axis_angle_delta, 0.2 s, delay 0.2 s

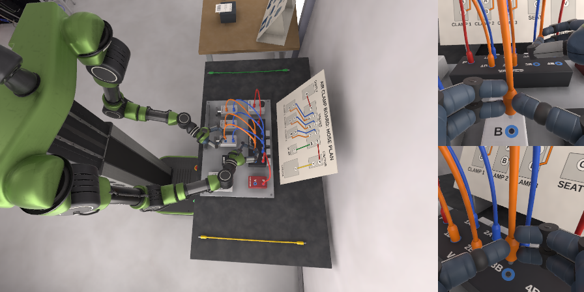R 601 81 934, 81 53 -24, 57 -81 14, 4, tips 0 -9 127, 12 11 131, -12 12 132. L 443 141 931, 98 0 -22, -3 -99 -12, 4, tips 0 9 127, 12 -12 131, -12 -12 132. Base. Camera 553 -287 2014, -12 33 -94, 99 5 -11

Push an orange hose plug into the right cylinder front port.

right position: 0.1 0.2 -0.2; rotation: -0.53 0.48 0.70 0.3; gripper: 0.0; thumb: 0.0 0.7 -0.4; index: 0.0 -0.7 -0.4; middle: 0.0 -0.9 -0.6
left position: -0.1 0.0 -0.3; rotation: 0.33 0.36 0.88 0.1; gripper: 0.0; thumb: 0.0 -0.7 -0.4; index: 0.0 0.8 -0.4; middle: 0.0 0.9 -0.5
base: 0.0 0.0 0.0
